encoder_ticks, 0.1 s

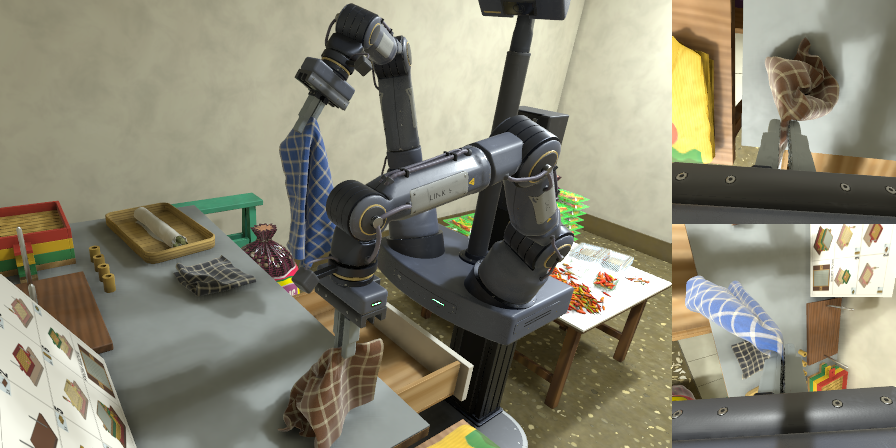R joints -42 13 -7 76 -33 76 -56, 491 -99 1199, 53 0 -85, 85 1 53, 2. L joints -5 46 -4 57 -18 79 7, 608 227 939, 0 0 -100, 1 -100 0, 8. Torso joints 444. Base. Camera 997 675 1390, -57 -72 -39, -80 59 7
1572,2195,1974,2915,1673,2908,1407,2,1986,2570,2005,2695,1844,2945,2126,8,444,0,0,2048

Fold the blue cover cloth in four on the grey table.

1572,2195,1974,2915,1673,2907,1407,0,2010,2609,2004,2667,1845,2926,2108,5,444,0,0,2048
